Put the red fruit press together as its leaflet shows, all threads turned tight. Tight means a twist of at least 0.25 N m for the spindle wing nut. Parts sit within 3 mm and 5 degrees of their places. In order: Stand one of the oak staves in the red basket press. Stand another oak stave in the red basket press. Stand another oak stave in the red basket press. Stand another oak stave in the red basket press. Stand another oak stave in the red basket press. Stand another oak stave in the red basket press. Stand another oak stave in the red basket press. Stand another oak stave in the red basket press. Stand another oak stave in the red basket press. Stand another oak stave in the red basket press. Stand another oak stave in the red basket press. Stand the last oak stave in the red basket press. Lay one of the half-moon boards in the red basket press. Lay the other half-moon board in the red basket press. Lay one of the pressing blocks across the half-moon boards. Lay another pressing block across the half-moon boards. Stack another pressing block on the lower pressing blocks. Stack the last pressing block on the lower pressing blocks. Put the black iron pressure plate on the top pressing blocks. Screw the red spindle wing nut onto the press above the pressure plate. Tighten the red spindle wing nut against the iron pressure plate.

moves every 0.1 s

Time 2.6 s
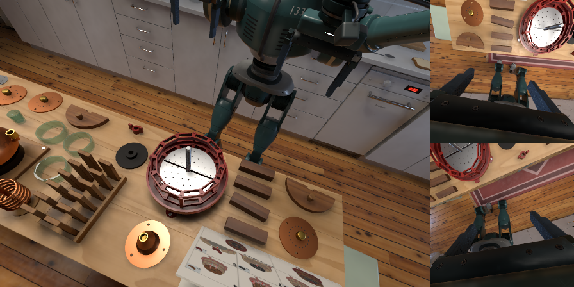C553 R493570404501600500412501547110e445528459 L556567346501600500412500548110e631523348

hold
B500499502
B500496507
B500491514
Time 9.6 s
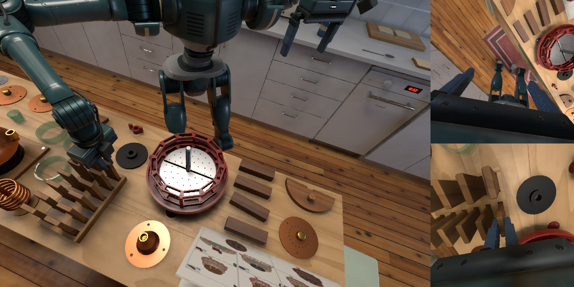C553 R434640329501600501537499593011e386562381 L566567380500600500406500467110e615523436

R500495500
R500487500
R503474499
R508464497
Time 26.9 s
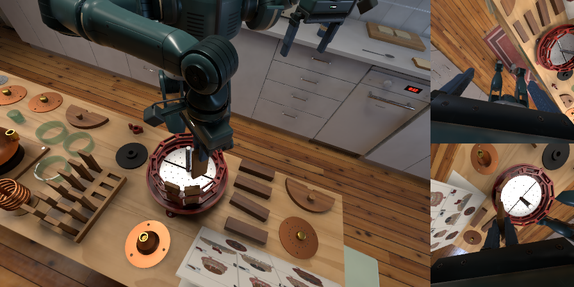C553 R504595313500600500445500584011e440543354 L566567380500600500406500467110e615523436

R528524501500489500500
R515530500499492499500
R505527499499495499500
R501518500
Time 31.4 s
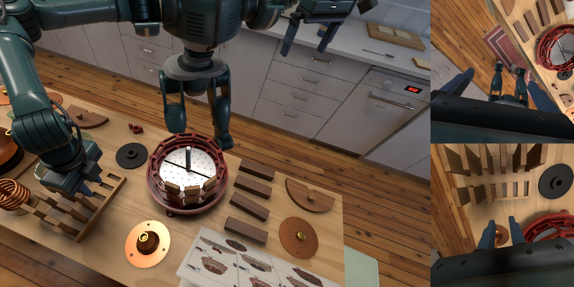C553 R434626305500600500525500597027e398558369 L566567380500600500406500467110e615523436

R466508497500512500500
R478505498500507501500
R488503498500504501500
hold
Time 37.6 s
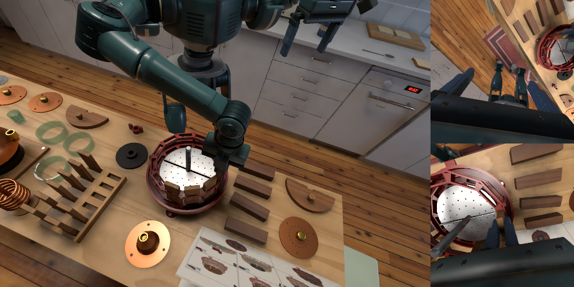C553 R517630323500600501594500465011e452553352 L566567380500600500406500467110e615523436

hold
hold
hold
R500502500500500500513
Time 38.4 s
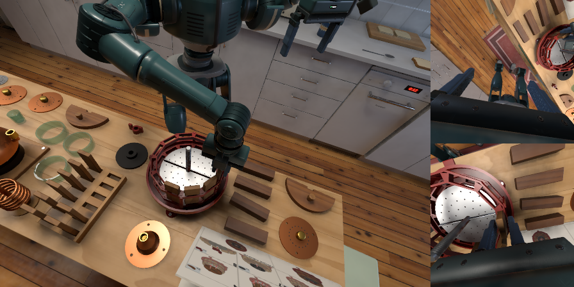C553 R517631323500600501594500465024e453553351 L566567380500600500406500467110e615523436

R500490500
R499480500500497500500
R496467500500493500503
R487461501500488500500
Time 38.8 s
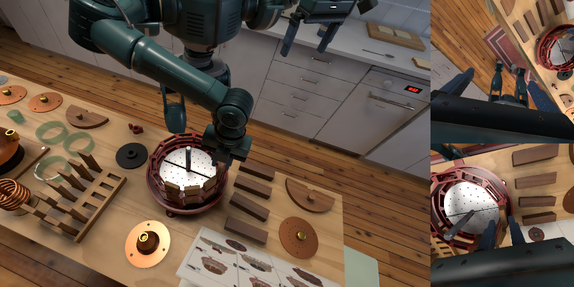C553 R516622323500600501595500469026e451549352 L566567380500600501406500467110e615523436

R473464502500483500500
R461473504500480500500
R452484505500479501500
R449493505500479501500
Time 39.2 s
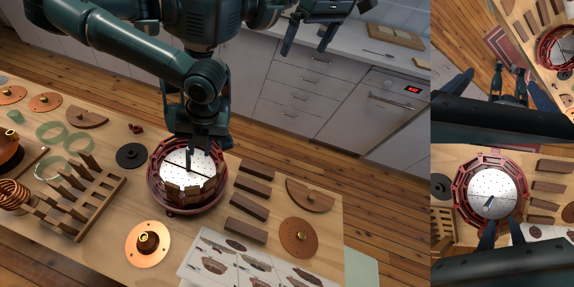C553 R498610325500600500600500502027e434543355 L566567380500600500406500467110e615523436

R447499504501479501500e452501512
R447503504501479501500e453503515
R447506505500479500500e455507517
R448509506500479500500
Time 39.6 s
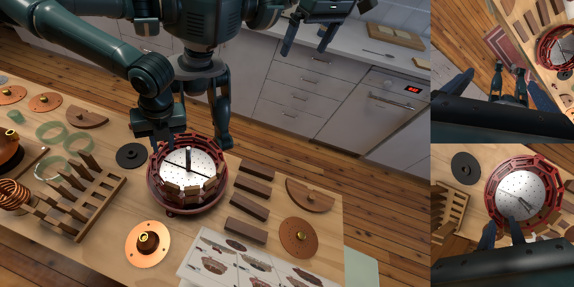C553 R475612328500600500594500533027e413545362 L566567380500600500406500467110e615523436

R448510505500479501500
R448511505500479501500
R448513505501479501500
R448514505501479501500
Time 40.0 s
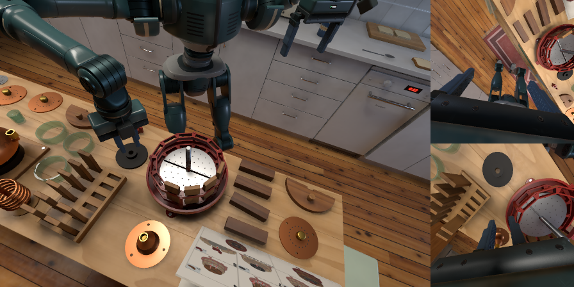C553 R453617331500600500579500561027e395552373 L566567380500600500406500467110e615523436

R448515505500479501500
R449515506500479501500
R449516506501479501500
R452516505501480500500
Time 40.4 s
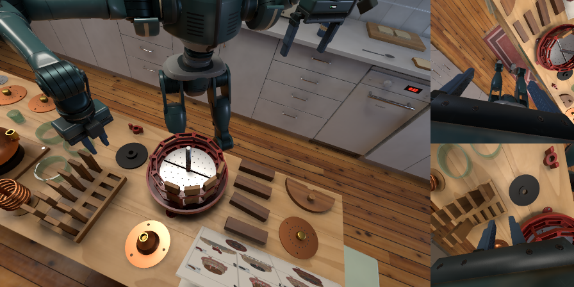C553 R431624334500600500556500583027e382560387 L566567380500600500406500467110e615523436

R455516504500481500500
R463513504500485501500
R476509503500490501500
R488504501500494500500
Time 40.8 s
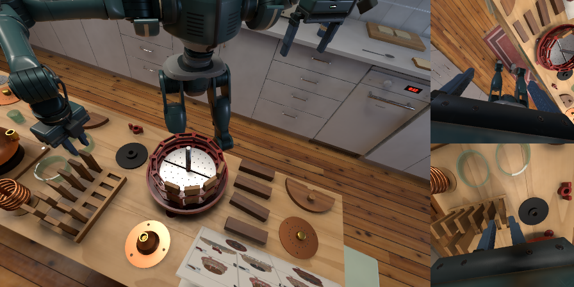C553 R417629336500600500539500592027e376566397 L566567380500600500406500467110e615523436

R495501500
hold
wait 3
R501500500
hold
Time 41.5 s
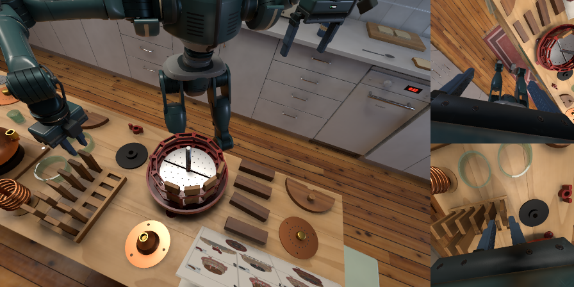C553 R417629336500600500538500593027e376566398 L566567380500600500406500467110e615523436

hold
hold
R501505500
R502512501
R502519501501499500500
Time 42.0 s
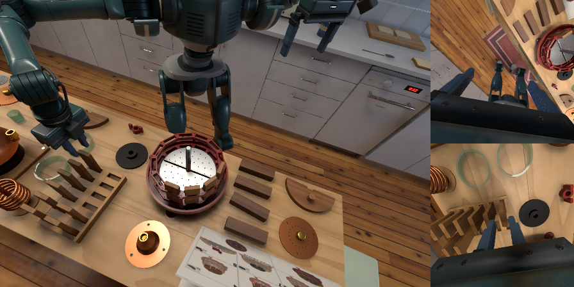C553 R417630336500600500538500593027e376566398 L566567380500600500406500467110e615523436

R502524501
R501520500
R500513500499500500473
R500507500
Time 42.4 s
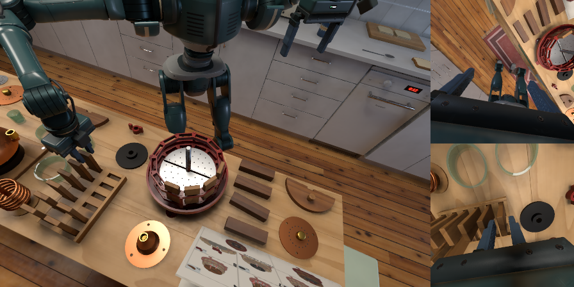C553 R418639336500600500537500593026e377566396 L566567380500600500406500467110e615523436

R500503500
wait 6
R500501500
hold
hold
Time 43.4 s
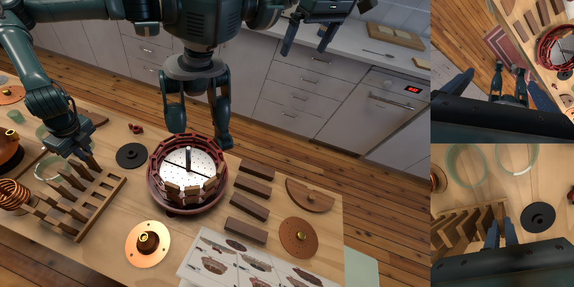C553 R418640336500600500537500593011e377566396 L566567380500600500406500467110e615523436

R500495500
R500487500
R503474500500503500500
R508464500500506500500
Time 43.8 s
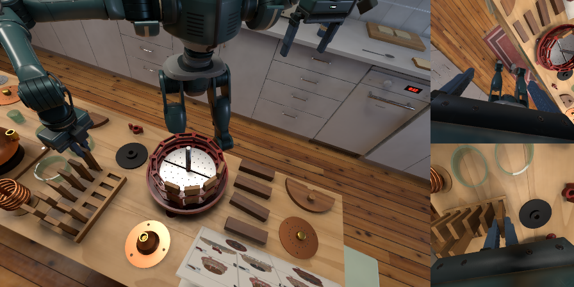C553 R418634336500600500538500592011e377566397 L566567380500600501406500467110e615523436

R518460500501509500500
R527460500501511500500
R535462501500511500500
R539465501500511500500
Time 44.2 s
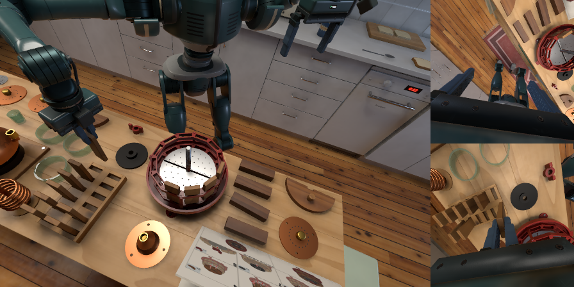C553 R429617336500600500552500586011e379563392 L566567380500600501406500467110e615523436

R541469501500512500500e516481476
R543471501500512499500e520477475
R544473501500511499500
R544474501500511500500
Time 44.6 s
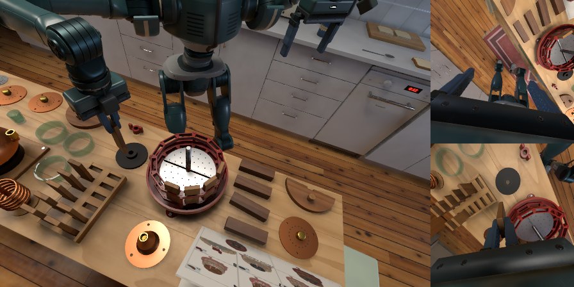C553 R449602336500600500567500574011e388554380 L566567380500600501406501467110e615523436

R546476501500512500500
R547478501500512499500
R548481501500511499500e534477479
R549482501500512500500
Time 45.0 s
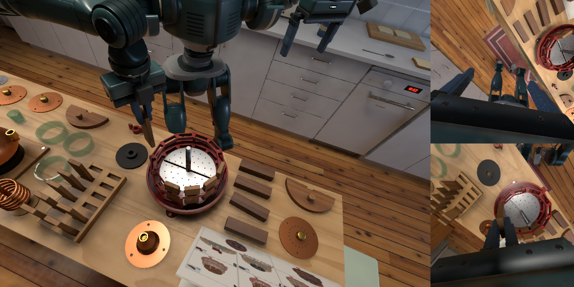C553 R470593336500600501580500561011e401544370 L566567380500600500406501467110e615523436

R549484501500512500500
R550487502500511499500
R551491502500511499500
R551495502500512499500
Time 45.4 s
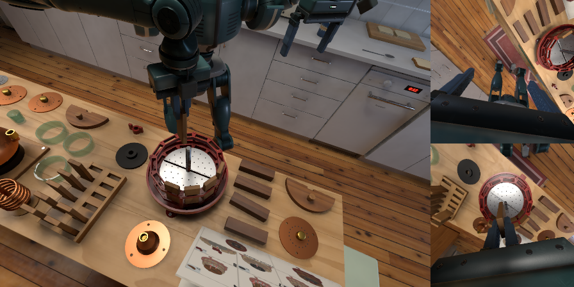C553 R492588336500600501589500545011e420537362 L566567380500600500406501467110e615523436

R551501501500512500500e545490490
R549507501500511500500e546493492
R546518502499511499500
R539528501499511499500
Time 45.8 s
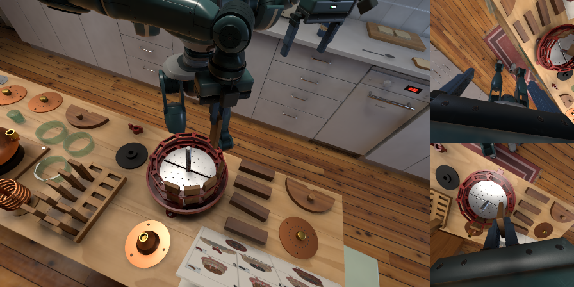C553 R513593337500600501596500529011e439535357 L566567380500600500406500467110e615523436

R526535500500510500500
R515536500500509500500
R506529500500507499500
R501519500
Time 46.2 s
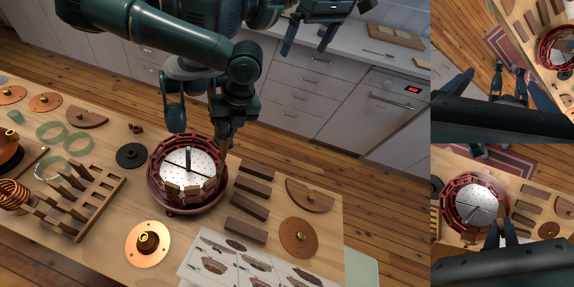C553 R519606336500600501598500518011e448540354 L566567380500600501406500467110e615523436

R499509500500501500500
R500502500
hold
hold
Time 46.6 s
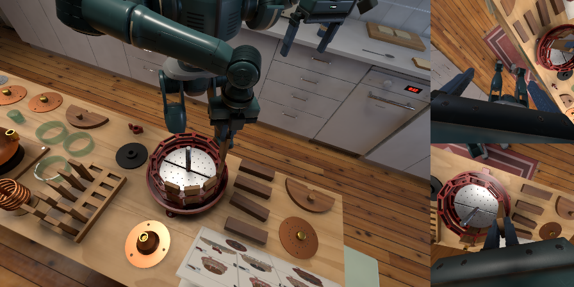C553 R519608336500600501599500517011e448541354 L566567380500600500406500467110e615523436

R499504500
R499510500
R500516499
R500521499
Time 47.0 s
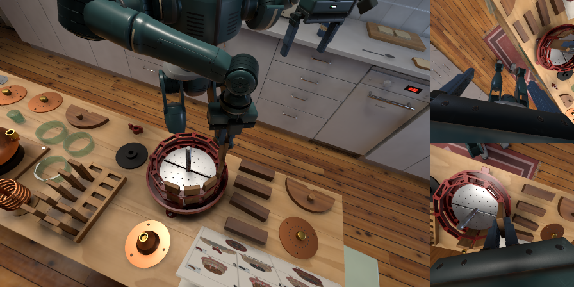C553 R518613336500600502599500517011e448543353 L566567380500600500406500467110e615523436

R500528500499500500500
R500532501
R500529500
R500524500
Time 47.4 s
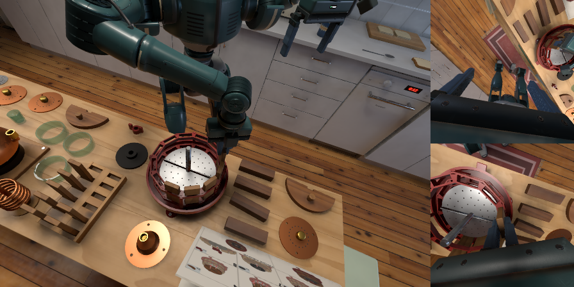C553 R518626336500600501599500517011e449549352 L566567380500600500406500467110e615523436

R500519500e503506499
R500514500
R500507500
hold
hold
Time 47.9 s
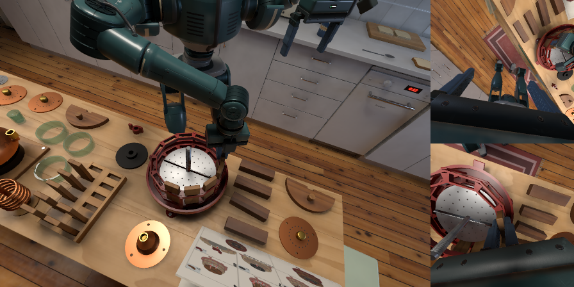C553 R519630336500600501599500516011e450551352 L566567380500600500406500467110e615523436

R500502500500500500513
hold
hold
hold
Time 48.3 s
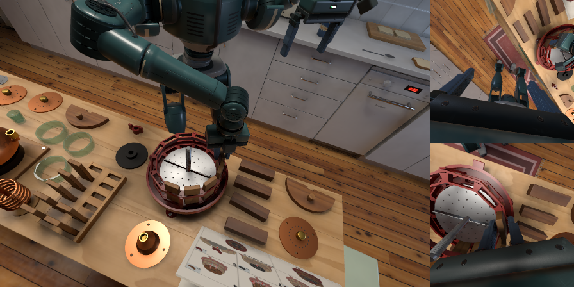C553 R519631336500600501599500516024e450552352 L566567380500600501406500467110e615523436

R500495500
R500489500
R498479500500499500500
R496466499500496500503
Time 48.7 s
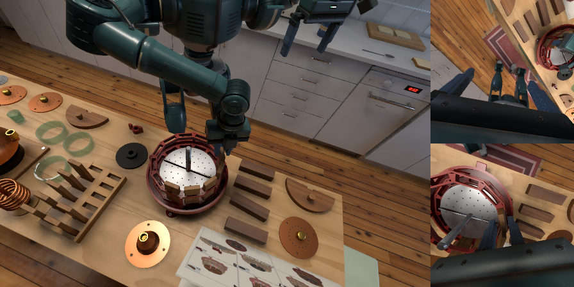C553 R518624336500600501598500518024e449549352 L566567380500600501406500467110e615523436

R486461498500492500500
R471465497500488500500
R458474495500487500500
R450485494500486501500
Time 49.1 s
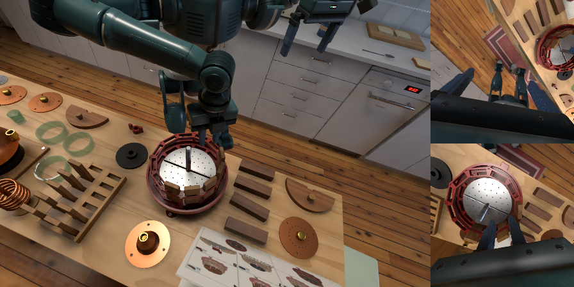C553 R507611335501600500595499532027e436543355 L566567380500600500406500467110e615523436

R446494494501486501500
R446499494501486501500e451503514
R446504494500486500500e455505516
R446507494500486501500
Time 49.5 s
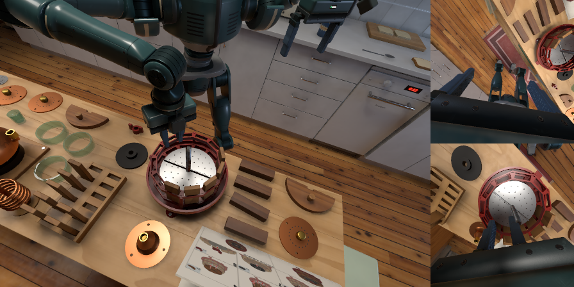C553 R480611333501600500584499555027e415544361 L566567380500600500406500467110e615523436

R446509495500487501500
R446510494500487501500
R447511494500486501500
R447513495500486501500
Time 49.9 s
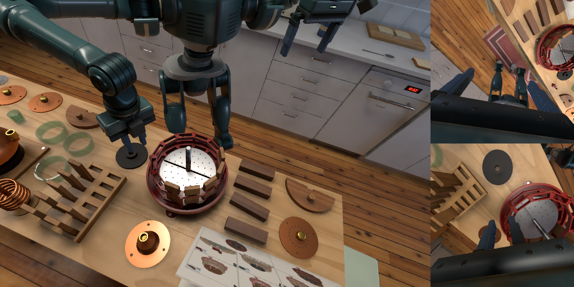C553 R457616331500600500571500571027e397551371 L566567380500600500406500467110e615523436

R448514495500486500500
R448514495501486500500
R448515494501486501500
R448516494500486501500
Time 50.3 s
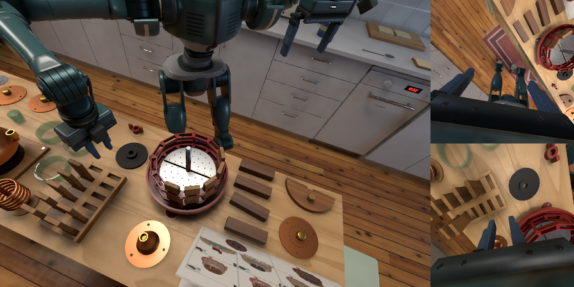C553 R437621330500600501556499583027e385559382 L566567380500600500406500467110e615523436

R449516495500487500500
R453515496500488500500
R463512496500490501500
R476509497500493501500
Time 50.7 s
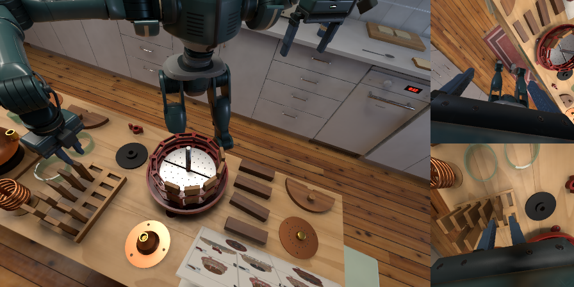C553 R416628328500600500540500592027e379564391 L566567380500600500406500467110e615523436

R487505499500496500500
R495502500
R499500500
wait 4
R501499500
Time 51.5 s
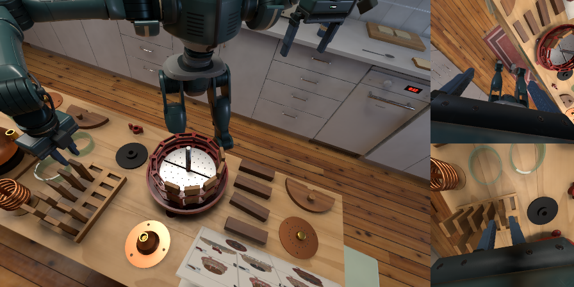C553 R414629328500600500538500593027e379564393 L566567380500600500406500467110e615523436

hold
hold
hold
R500506500
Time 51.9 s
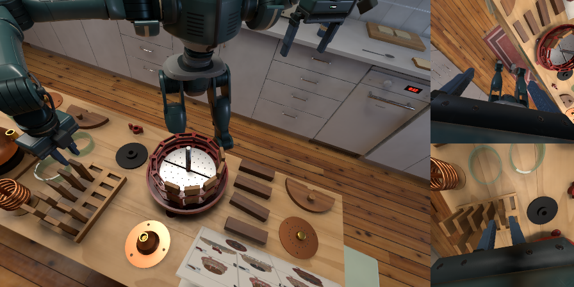C553 R414629328501600500538500593027e379564393 L566567380500600500406500467110e615523436

R500512500
R500519500
R500523499499499500500
R500520500
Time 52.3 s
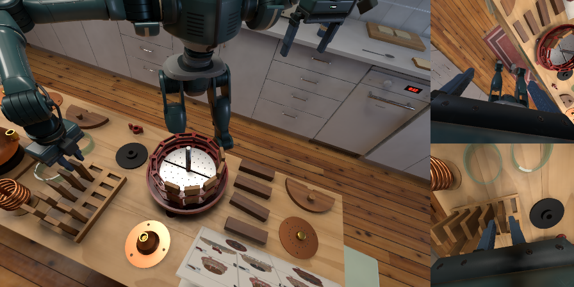C553 R414638328500600500537500593027e379565391 L566567380500600500406500467110e615523436

R500513500500500500473
R500507500
hold
hold
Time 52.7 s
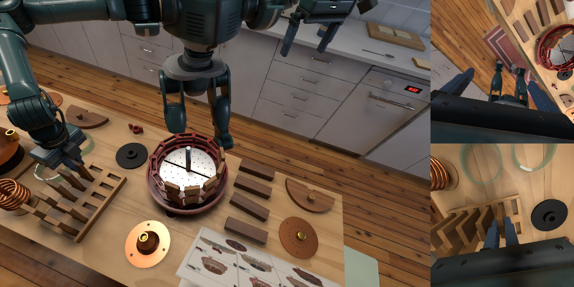C553 R414640328500600500537500593011e380565391 L566567380500600500406500467110e615523436

R500500500
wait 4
R500493500
R501484500
R503471501500502500500
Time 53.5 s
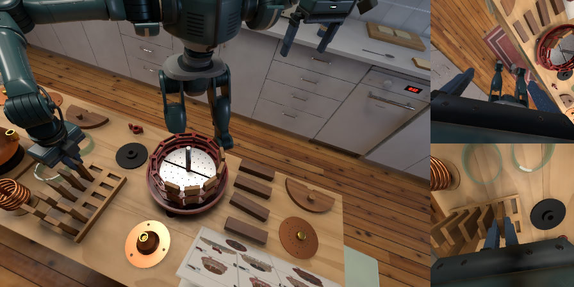C553 R414637328500600500537500593011e379565391 L566567380500600501406500467110e615523436

R508461502500504500500
R519458504500505500500
R530459506500506500500
R540465508500507500500e510486486
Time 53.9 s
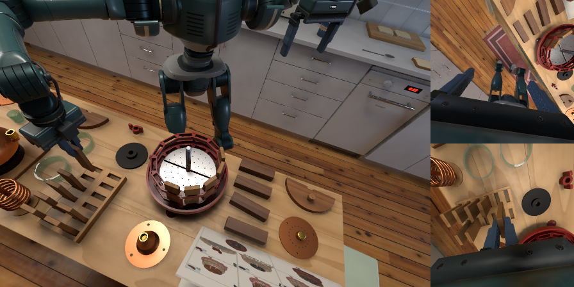C553 R420622329501600499543500590011e380563391 L566567380500600500406500467110e615523436

R545471510500507500500e512482483
R548476511500507500500e516483479
R549481512501507500500
R551485512501506500500
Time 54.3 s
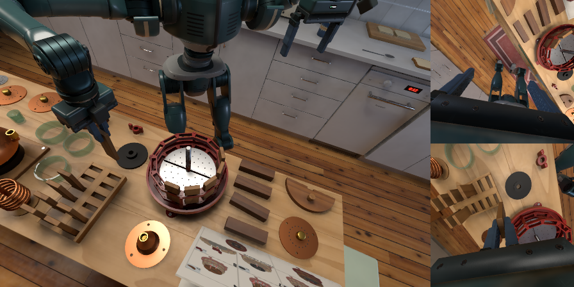C553 R443609334500600500553500585011e386555382 L566567380500600501406501467110e615523436

R552488512500506499500
R553490512500507499500
R552492512500507499500e532481476
R553493512500507499500e536480477
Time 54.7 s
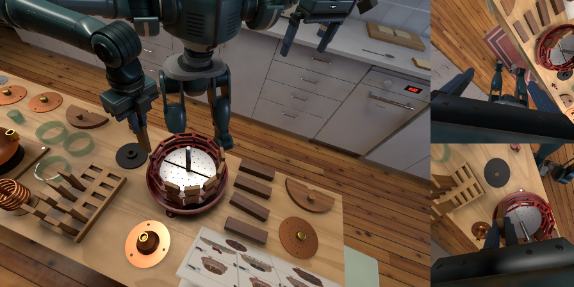C553 R462604338500600500560500580011e399548371 L566567380500600500406501467110e615523436

R554494512500507499500
R554497512500506500500
R553499513500506500500
R553501513500507499500
